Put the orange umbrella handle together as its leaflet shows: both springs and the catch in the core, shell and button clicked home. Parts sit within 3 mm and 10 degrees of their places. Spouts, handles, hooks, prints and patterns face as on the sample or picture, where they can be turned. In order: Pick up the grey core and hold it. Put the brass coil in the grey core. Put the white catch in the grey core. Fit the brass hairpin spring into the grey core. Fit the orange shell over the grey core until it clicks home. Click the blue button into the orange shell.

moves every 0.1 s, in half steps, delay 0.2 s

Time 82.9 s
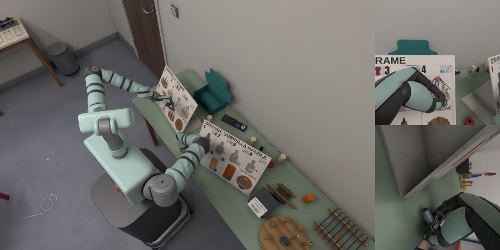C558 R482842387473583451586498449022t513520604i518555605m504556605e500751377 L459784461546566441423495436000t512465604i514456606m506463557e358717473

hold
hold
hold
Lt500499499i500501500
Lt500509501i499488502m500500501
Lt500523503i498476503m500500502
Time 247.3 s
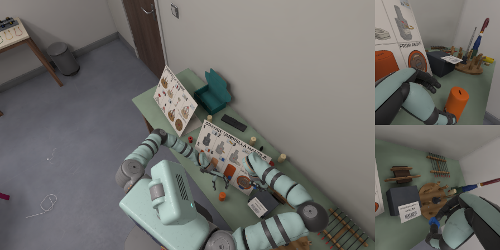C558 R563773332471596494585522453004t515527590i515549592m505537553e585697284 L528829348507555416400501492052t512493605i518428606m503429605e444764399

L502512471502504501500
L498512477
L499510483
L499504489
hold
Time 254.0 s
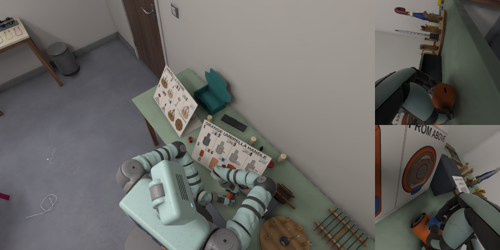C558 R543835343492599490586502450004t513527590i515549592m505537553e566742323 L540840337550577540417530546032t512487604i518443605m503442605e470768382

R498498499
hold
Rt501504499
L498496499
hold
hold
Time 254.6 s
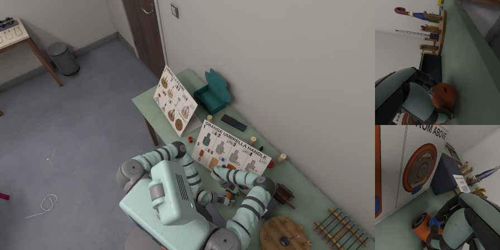C558 R543836343493599490586501448004t514527590i515549592m505537553e565743323 L540840337550577540417530546032t513487604i518443605m503442605e470768382

hold
R497498497
R497502497
R498502499
R498502499
hold
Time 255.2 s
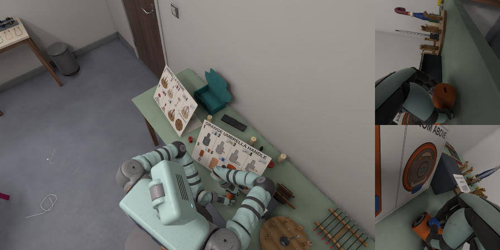C558 R543836343493599490586501448004t514527591i515549592m505537553e565744323 L540840337550577540417530546032t513487604i518443605m503442605e470768382

hold
R500498500
R500500500
R499500498
hold
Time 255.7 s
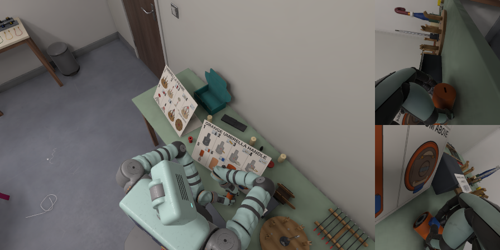C558 R543837343493599490586501448004t514527591i515549592m505537553e565744323 L540840337550577540417530546032t513487604i518443605m503442605e470768382

hold
R498500499
Lt500482497
hold
hold
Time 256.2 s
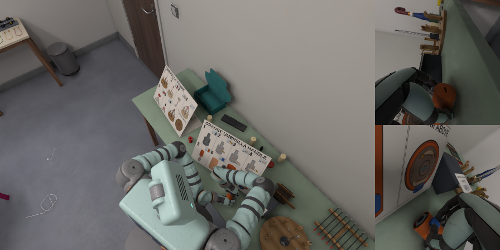C558 R543837343493599490586501448004t514527591i515549592m505537553e565745323 L540840337550577540417530546032t513487604i518443605m503442605e469768382

Rt501502499i501497499
Rt500501500i500499500
Rt500499500i500501500
Rt500498500i500502500
Rt500497500i500503500
Rt500496500i500503500
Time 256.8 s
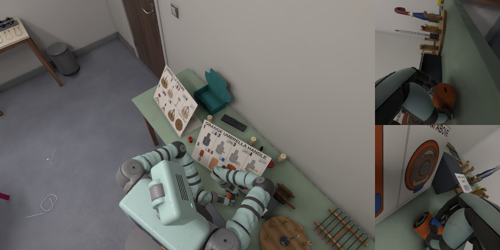C558 R543837343493599491586501448005t514526591i515550592m505537553e565745323 L540840337550577540417530546032t513487604i518443605m503442605e469768382

Ri499504500
Rt500499500i499504500m500499503
Rm500500505
Rt500501500m500500505
Rm500500505
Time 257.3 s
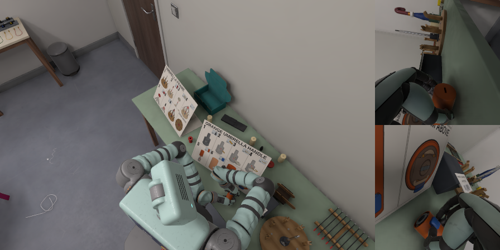C558 R543838343493599490586501449011t514522591i514555592m505537554e565745323 L540840337550577540417530546032t513487604i518443605m503442605e470768382

Rm500500505
R499492498
R499484498
R498484499503500497500t501505500i501495500m500500501
R498488499508500494500
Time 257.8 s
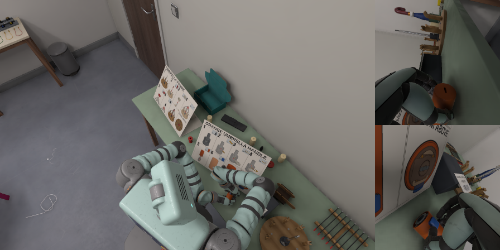C558 R543837343493599490586501449011t514523591i514556592m505537562e565745323 L540840337550577540417530546032t513487604i518443605m503442605e470768382

R499494498510500493500i501495500
R499496496510500493500i500495500
R497496497508500494500t500501500i500495500
R499496498505502495500t500501500i501495500
R499498498t500502500i501495500
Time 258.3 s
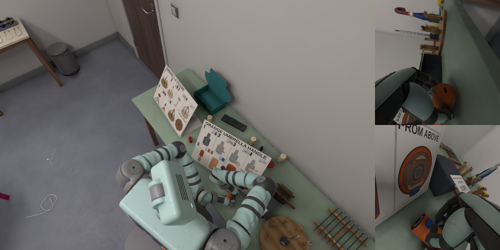C558 R543835343498600498586500449003t515528591i515550592m505537562e565743323 L540840337550577540417530546032t513487604i518443605m503442605e470768382

R498498499502500501500t500504500i501495500
Rt500504500
Rt500504499i500498499
Rt500504499
Rt500505499
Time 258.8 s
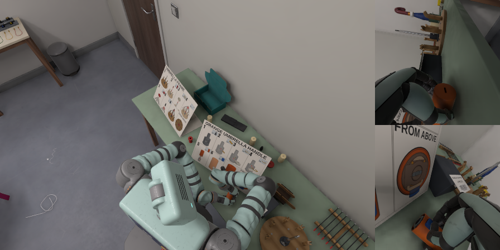C558 R543835343499600500586501448000t515531591i516543592m505537562e566743323 L540840337550577540417530546032t513487604i518443605m503442605e470768382

Rt500504500
Rt500500499i500498499
Rt500501499i500496498m500500498
Ri501496498m500500497
hold
R499500498m500500497
R499506498
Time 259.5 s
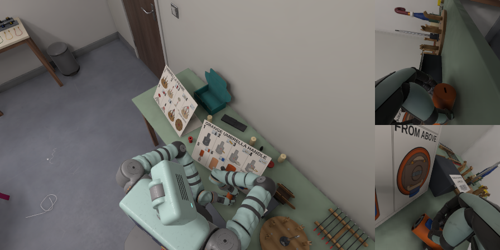C558 R543835343499600500586501448000t514533590i516542591m505537560e566743323 L540840337550577540417530546032t513487604i518443605m503442605e470768382

R498510499m500500498
R498510499
R498512499t501508496i501492496
R498516499t503515492i503487491m500500499
R498520499t503518489i503484488m500500498
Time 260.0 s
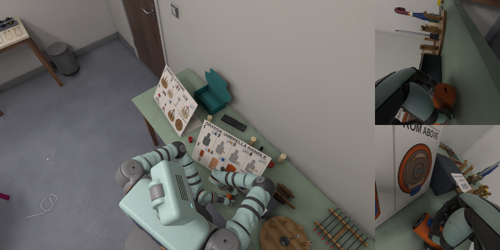C558 R543837343500600501585501448000t514533589i517542590m505537557e565744323 L540840337550577540417530546032t513487605i518443605m503442605e469768382

R501524498i503484489
Rm500500498
Rm500500498
R498514499t503517491m500500498 Lm500508497
R498500499m500501498
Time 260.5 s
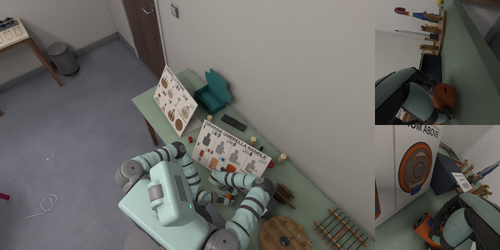C558 R543837343500600501585501448000t514534588i517542589m505537555e565745323 L540840337550577540417530546032t512487605i518443605m503442605e470768382

R498480499
R499458498t503517489e509476498
R499450498t504518488e511470497
R497462497i504484487e506476500
R497478497e502486501
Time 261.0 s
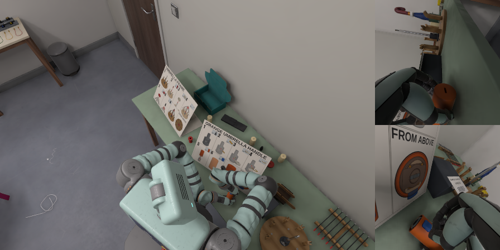C558 R543832343499600501586501448000t514534590i516541591m505538553e566741322 L541840337550577539417530546032t512487605i518443605m503442605e470768382

R498490499e500496500
L498498499
hold
Rt503514491i503487490m500501498
R502490494t502511492i502491492m500500499
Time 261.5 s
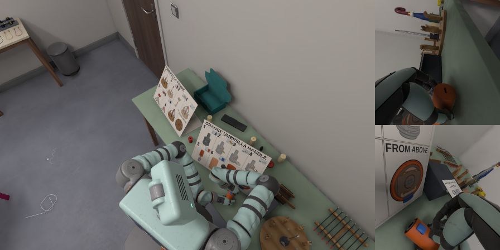C558 R543828343499600500586501448000t514534590i516541591m506538553e567738322 L540840337550577540417530546032t512487605i518443605m503442605e469768382

R507480490t501499498i500505498m500500502
R516464482t500484501i498520501m500499506 L499488498
R527444470t499477501i497524501m500499509 L499474498
R536430462t499480502i497521502 L498468499493500502500
R537422456t499488501i498511500m500499505 L499468502482498505500
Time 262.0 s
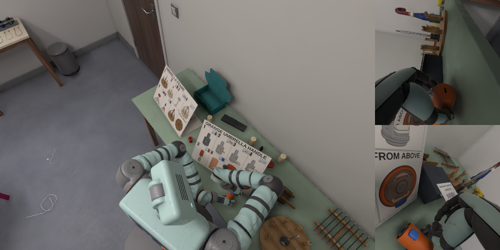C558 R546822340499600501586501448004t514528590i516552591m506537556e570734320 L540839337550577540417530546032t512487605i518443605m503442605e469767382

R537422456t499496500i499504500 L499474502473498507500e496472522
R534426460t500499499 L497484503469498508500e494478521
R531434465i500499500 L497490503466496509500e488486521
R525448472499500498500 L497490503464496509500e484490520
R517460478 L497490503464498509500
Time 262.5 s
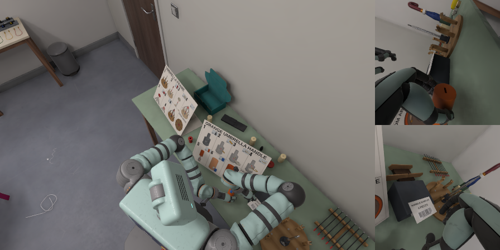C558 R556802329499600501586501448026t513512591i513567592m506536562e580715307 L540833337544587522414534538032t512487605i518443605m503442605e468761388

R511472484 L497492503464498509500
R507484491 L497492503464496509500
R501492498 L497492503466496509500
L497492503466498509500
L497492503464498509500
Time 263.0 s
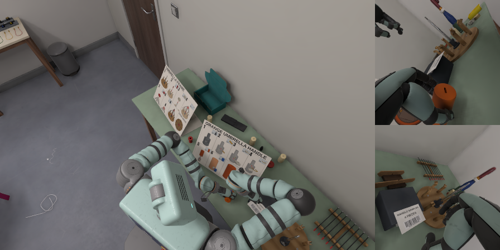C558 R561794324500600501586500449026t513512590i513566592m506536562e583706298 L539831336536593492410536523032t512487605i518443605m503442605e462760393

L497494503465498507500
L497494503465496507500
L497494503466496509500
L498494501466498509500
L497494503464498509500
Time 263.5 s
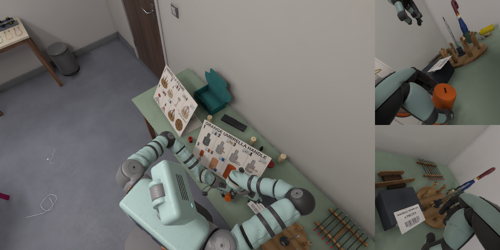C558 R561794325500600500586500448026t513512590i513566592m506536562e583706299 L539830337529588462406534508032t512487605i518443605m503442605e455764395

L495494503464496509500
L496494501464496509500
L498496501464496509500
L498496501466496509500
L496496501466498509500
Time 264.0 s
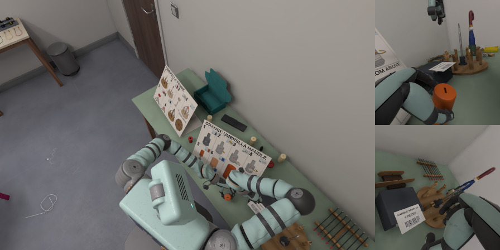C558 R561794325500600500586500448026t513512590i513566592m506536562e583706299 L538829337523573435403526495032t512487605i518443605m503442605e449770394

L496494501464498509500
L498496501464496509500e488528482
L498496499467496507500
L496496499467496507500
L496496499464496509500
